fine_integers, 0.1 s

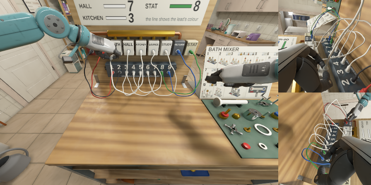R 476 -291 213, 63 -23 -74, 35 94 0, 12, tips 18 28 107, 17 66 108, 6 43 74. L 644 131 241, 67 -1 -74, -7 99 -8, 2, tips 17 -34 106, 19 -58 108, 6 -45 63. Base. Head 0 41. Camera 198 0 412, 75 0 -66, 0 -100 0
47599,-29069,21271,4243,23714,-1619,1205,1795,2765,10683,1739,6602,10800,631,4339,7407,64429,13099,24088,-1193,24088,-652,229,1674,-3429,10650,1876,-5835,10824,646,-4479,6302,0,0,0,9,7217

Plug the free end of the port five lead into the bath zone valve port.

47591,-29074,21277,4239,23713,-1609,1212,1788,2761,10682,1740,6592,10792,630,4347,7427,68581,12716,23926,-184,24044,-1021,0,1959,-5442,9376,2267,-3829,9390,644,-4482,6294,-2,1,0,16,7214
